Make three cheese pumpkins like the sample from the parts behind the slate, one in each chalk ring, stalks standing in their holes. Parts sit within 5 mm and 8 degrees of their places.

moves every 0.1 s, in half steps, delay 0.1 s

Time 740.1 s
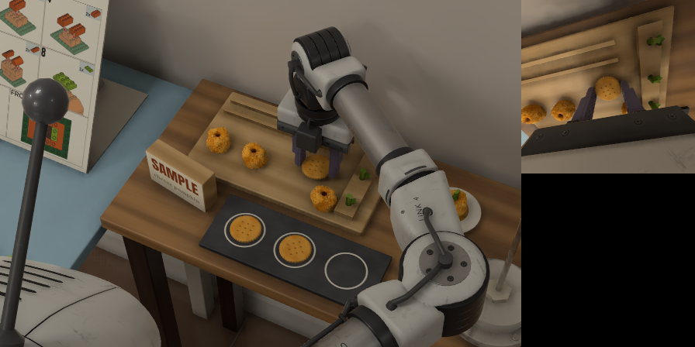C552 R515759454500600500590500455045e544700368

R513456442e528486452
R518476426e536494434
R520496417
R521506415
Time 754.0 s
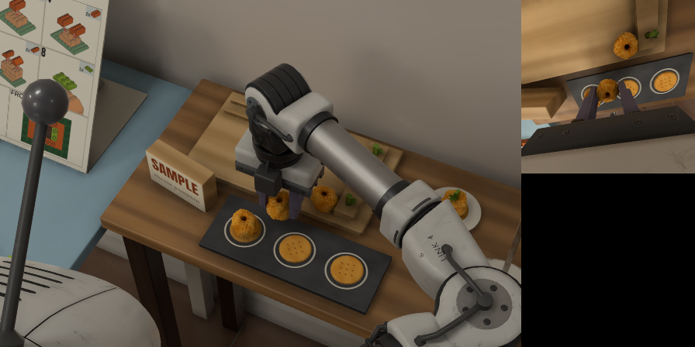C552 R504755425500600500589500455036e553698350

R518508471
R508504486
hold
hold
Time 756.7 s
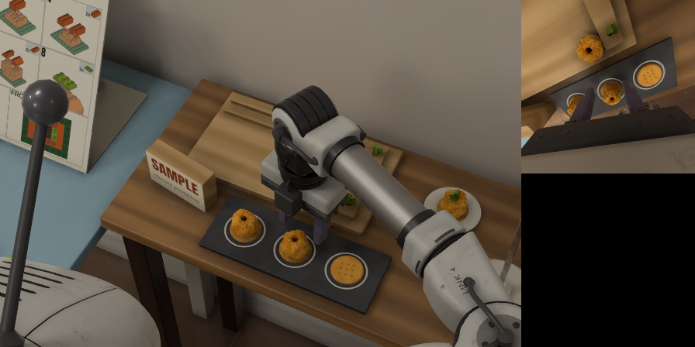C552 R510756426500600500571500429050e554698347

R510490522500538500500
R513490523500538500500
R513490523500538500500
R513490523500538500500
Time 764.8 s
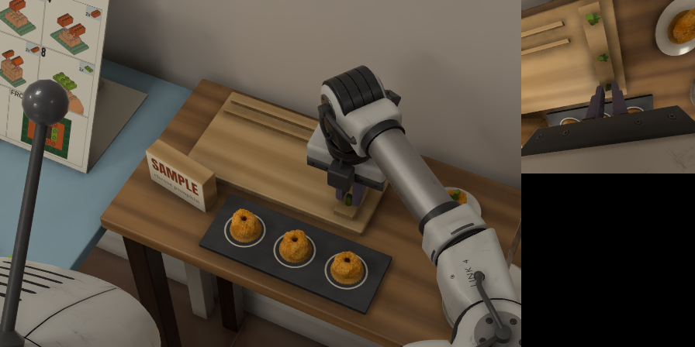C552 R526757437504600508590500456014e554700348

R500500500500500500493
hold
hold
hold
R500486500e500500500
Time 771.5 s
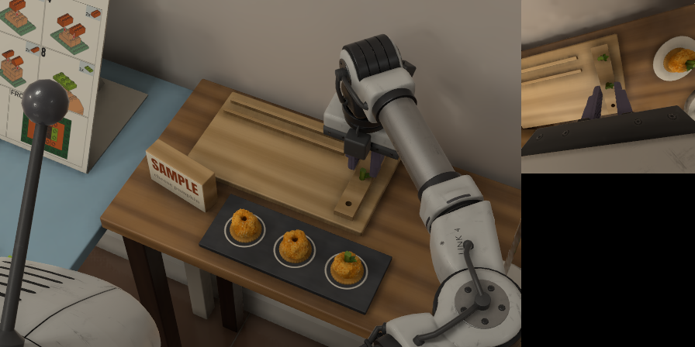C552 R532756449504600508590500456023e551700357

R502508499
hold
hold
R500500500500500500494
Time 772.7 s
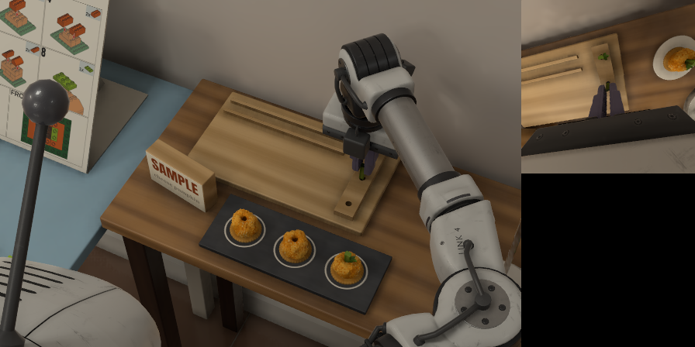C552 R530752447504600508590500456008e551698355

R453478449
R449486446
R448490444
R448494444498502501500
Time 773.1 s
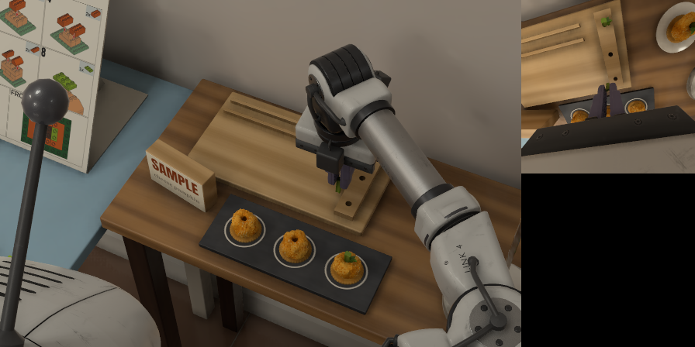C552 R520749435504600508590500456008e553696349

R448496444
R450498448
R461500460
R476502474
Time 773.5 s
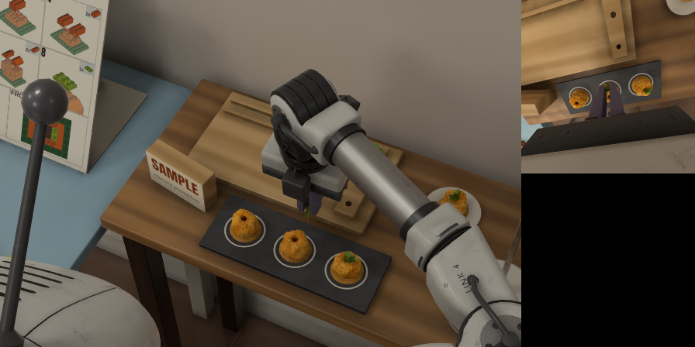C552 R509748424504600508589500455008e555694344

R489502488
hold
hold
hold
hold
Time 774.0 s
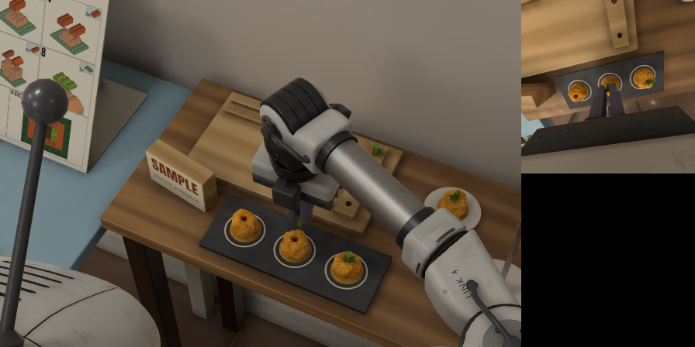C552 R508748423504600507589500455008e555694344

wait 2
R498502497
R496502493
R495502491
R497502490
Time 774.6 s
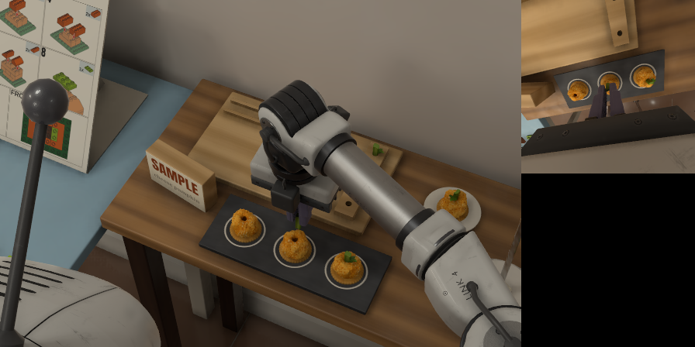C552 R507749422504600507589500455008e555694343

R497502490
R494504490
R494504490
R497506490
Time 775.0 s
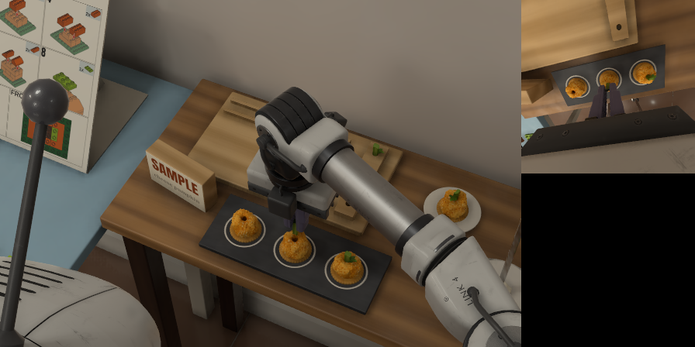C552 R506749420504600508589500455008e555695342

R499508494
R499510498
R500512500
R500512500
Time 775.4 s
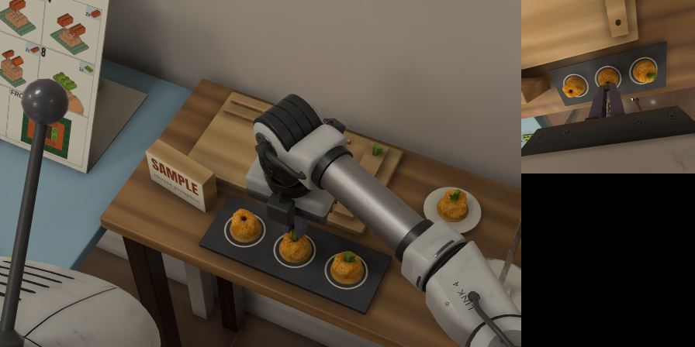C552 R506752419504600507589500455008e556696341

R500510500
R498510501
R498512501
hold
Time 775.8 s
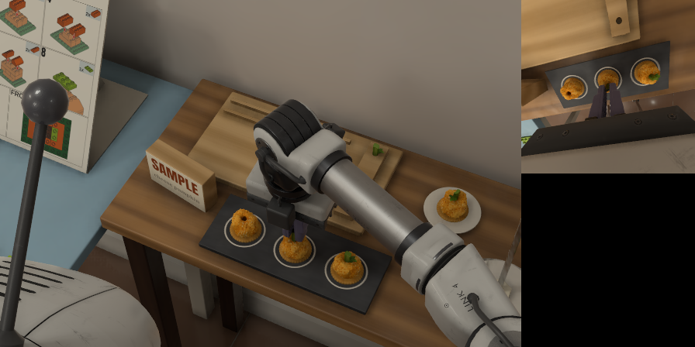C552 R506754419504600507589500455008e556697341

R501504502
hold
R500500500
R500500500500500500513
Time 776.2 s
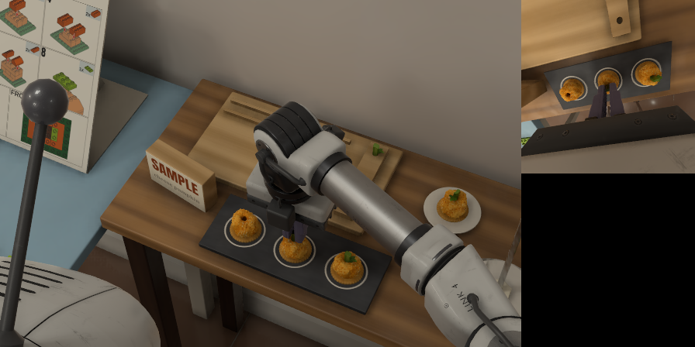C552 R506754419504600507589500455008e556697342

hold
hold
hold
hold
hold
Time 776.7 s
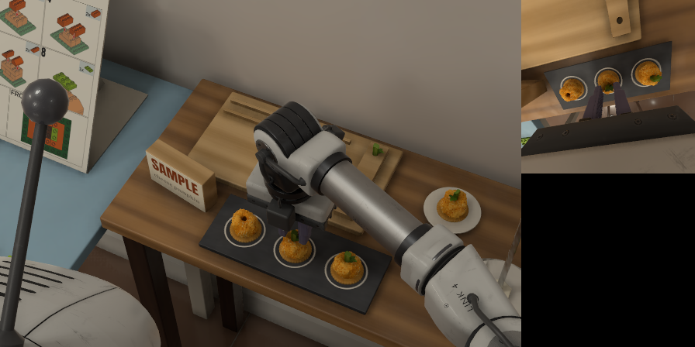C552 R506754419504600507589500455021e556697342

hold
hold
R501490502
R506480506
R522478527
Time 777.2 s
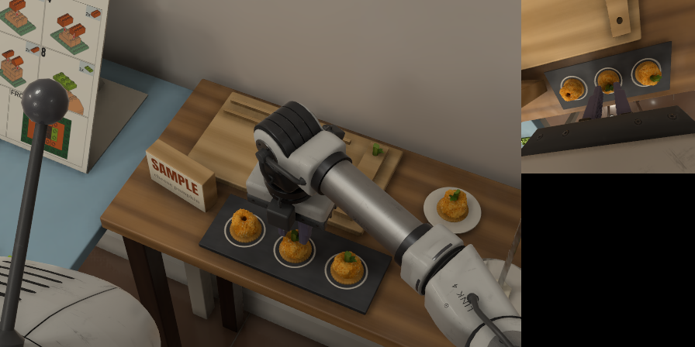C552 R506753420504600507589500455021e556696342

R540484551
R552492567
R558496573
R560498574
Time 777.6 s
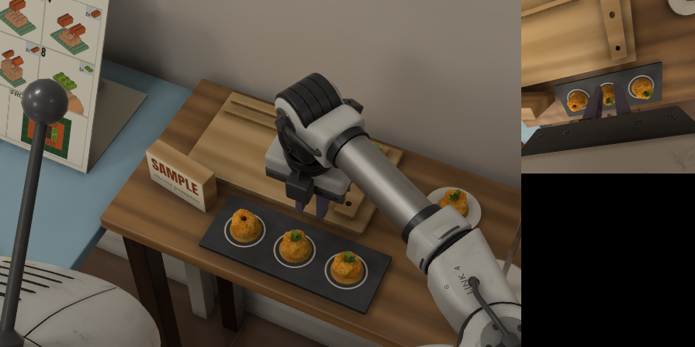C552 R515750431503600507589500455021e554696348

R561500576
R560502577
R560502577502498499500
R557502571
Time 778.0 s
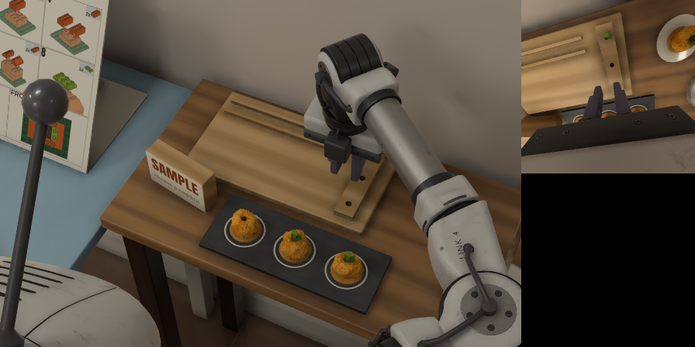C552 R528750447503600507590500455021e550697358

R551504561
R536504544
R523502528
R511502515
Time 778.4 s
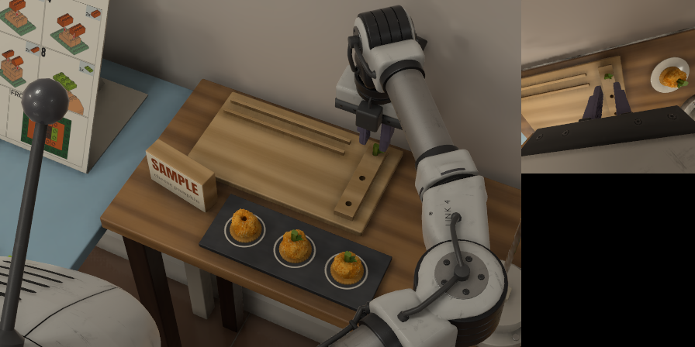C552 R538750459504600507590500456021e546698366

hold
hold
hold
hold
R498508501
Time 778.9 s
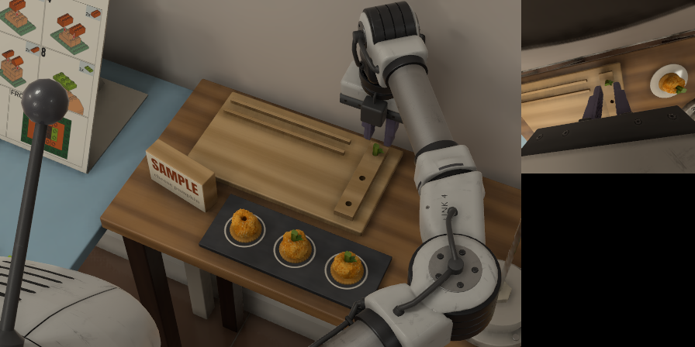C552 R539751460504600508590500456021e545698366

R497518502
R497524499
R500522500500500500493
R500518500
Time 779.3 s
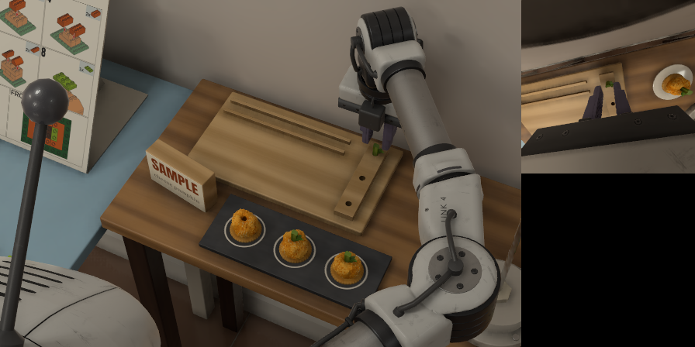C552 R538755460504600508590500456021e546700366

R498516501
hold
hold
R500500500500500500494
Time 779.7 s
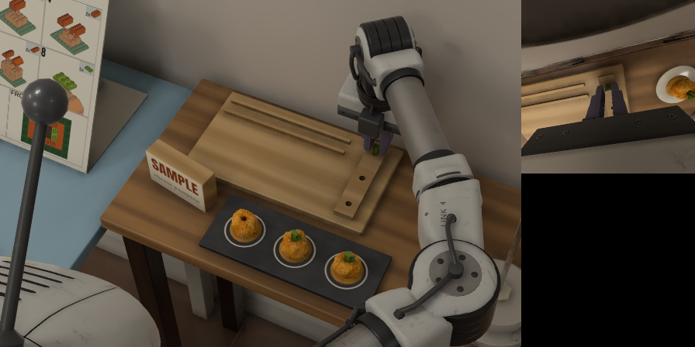C552 R538757460504600508590500456014e546701366

hold
R500500500
hold
R500500500500500500497
hold
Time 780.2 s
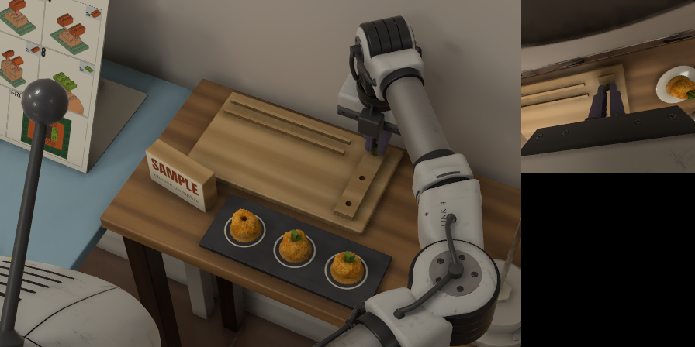C552 R538757460504600508590500456008e546701366

hold
R500484500
R495470496
R471464482
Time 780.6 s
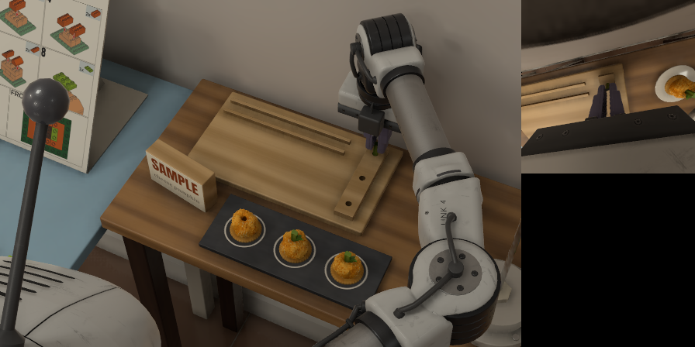C552 R538754460504600508590500456008e546699366

R445468467
R423476457e512492477
R410484447e512496477
R407492445e508488482
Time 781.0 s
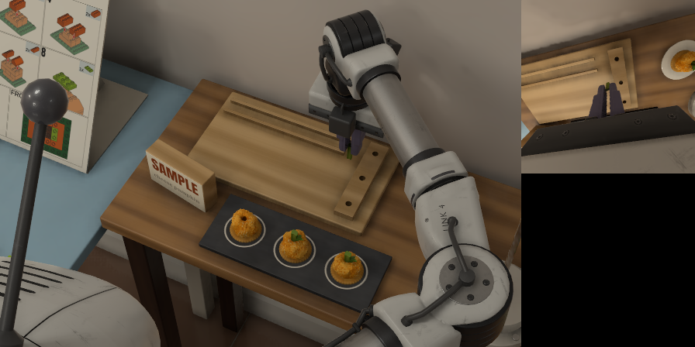C552 R522748451504600508590500456008e548697361

R406494443e506488485
R406498443
R407500445
R415502452498502501500
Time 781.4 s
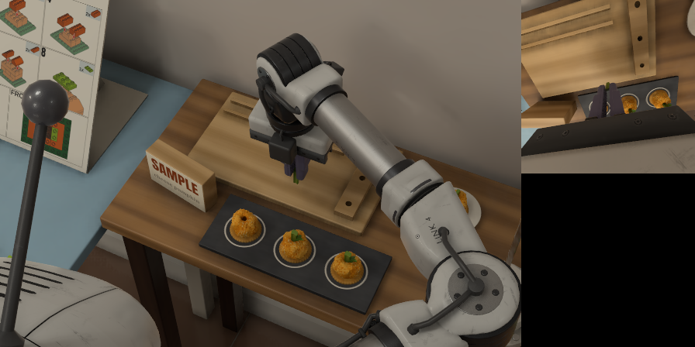C552 R500748437504600508590500456008e549694359

R428504458
R449504471
R470502483
R486500492
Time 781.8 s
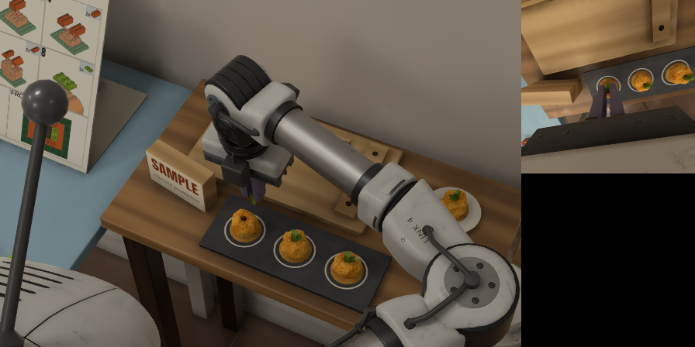C552 R491748432504600508589500455008e548693360

hold
hold
R500500500
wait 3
R499502498
R497502495
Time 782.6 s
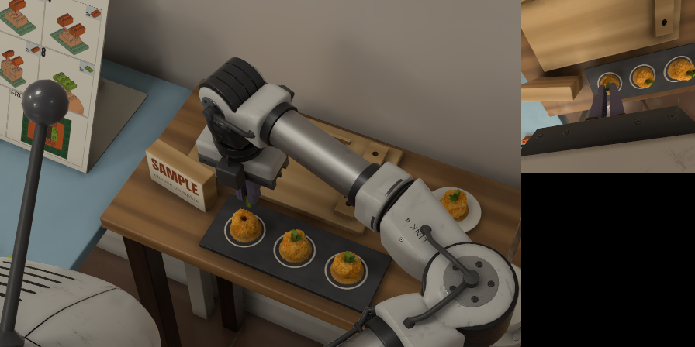C552 R490748432504600507589500455008e548693360

R495502491
R494502490
R494502490
R495504491
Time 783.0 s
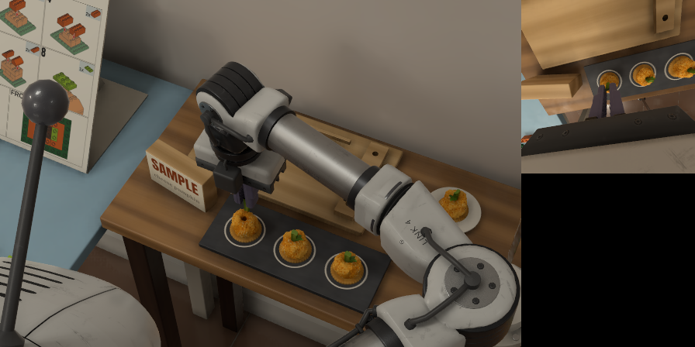C552 R489749430504600507589500455008e548693360

R495504491
R496506493
R498510497
R499512498
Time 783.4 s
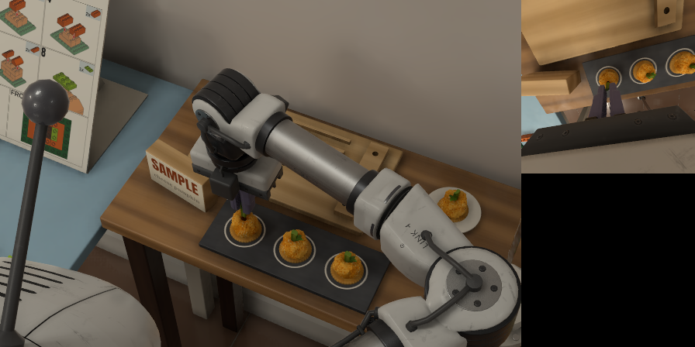C552 R488750428504600507589500455008e548694359

R500512500
R500512500
R500512500
R500512500
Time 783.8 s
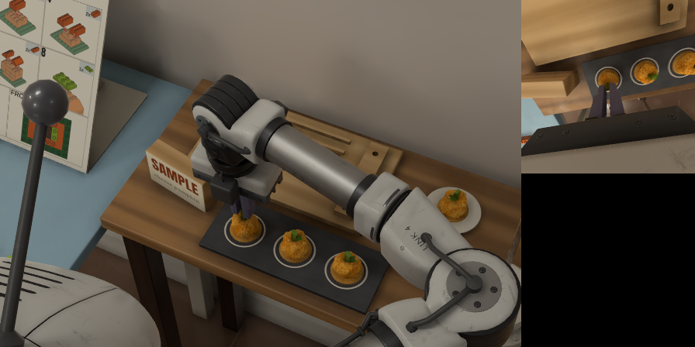C552 R488753428504600507589500455008e549695359

R500510500
hold
hold
R500500500500500500513
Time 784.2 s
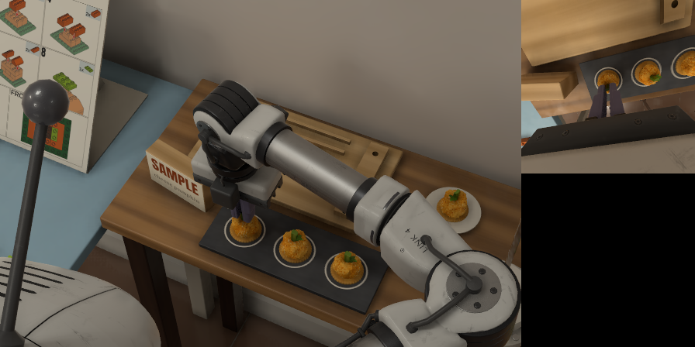C552 R488754428504600507589500455008e549696359

hold
hold
hold
hold
hold
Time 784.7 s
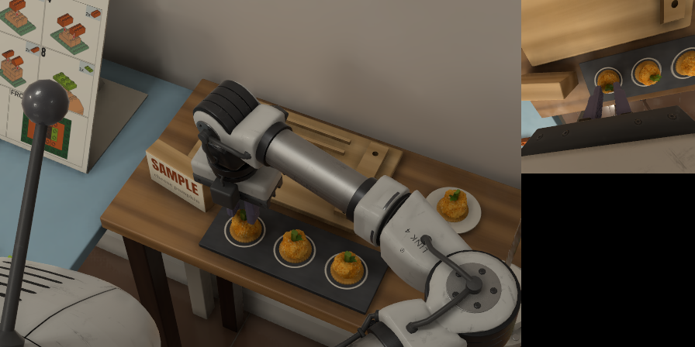C552 R488754428504600507589500455021e549696359

R500486500
R503470498
R509450492
R514438485500500500540
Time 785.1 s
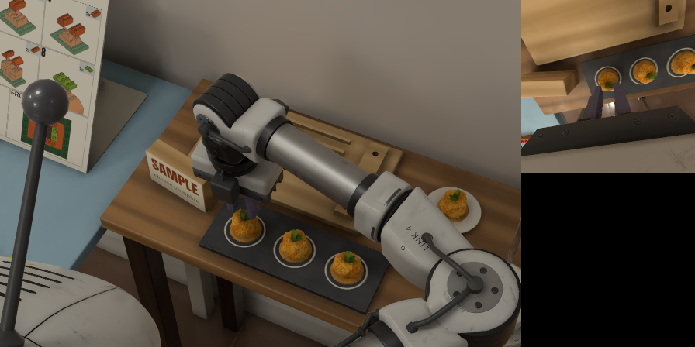C552 R489748427504600507589500455021e549693358

R522434478498500501540
R528436473495500503540
R532438471493500504540
R528440473490500503540
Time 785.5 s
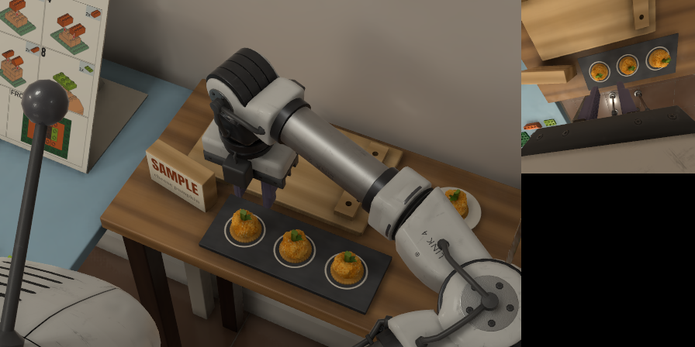C552 R495732421502600504589500455053e551687351

R520454482490500503534
R509470492493500504500
R502486499
hold
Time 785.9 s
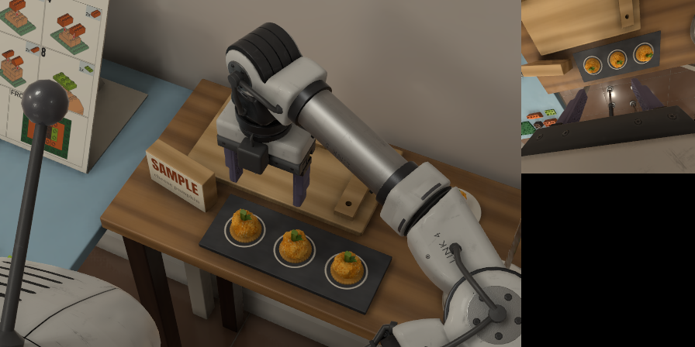C552 R497727420500600500589500455080e551685349

R500500500
hold
hold
hold
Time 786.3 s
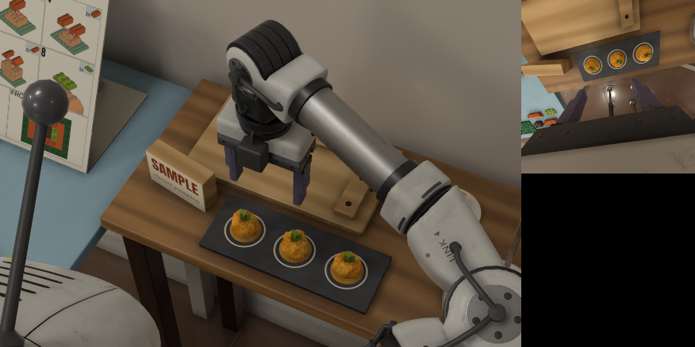C552 R497727420500600500589500455080e551684349

hold
hold
hold
hold
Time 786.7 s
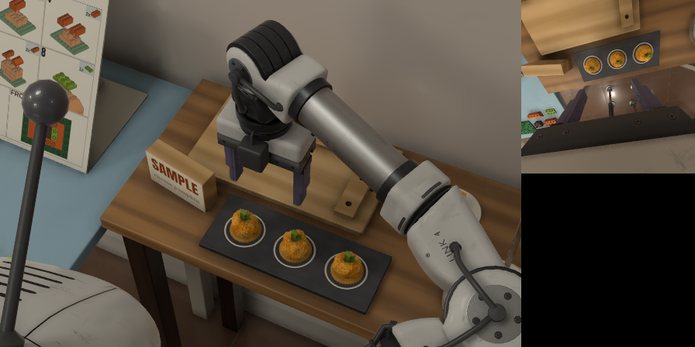C552 R497727420500600500589500455080e551684349

done
